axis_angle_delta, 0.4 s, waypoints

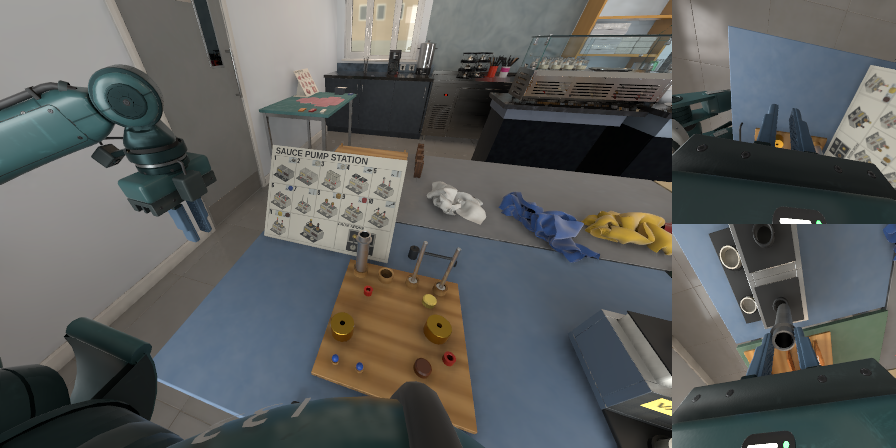R 425 -616 320, 1 -1 -100, 100 -3 1, 29. L 327 352 260, 0 0 -100, 100 -4 0, 17. Base. Camera 111 26 519, 74 24 -63, 30 -95 0

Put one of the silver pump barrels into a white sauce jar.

right position: -0.5 0.4 -1.4; rotation: 0.90 0.32 -0.30 0.8; gripper: 0.0
left position: 0.0 0.0 0.0
base: 0.0 0.0 0.0
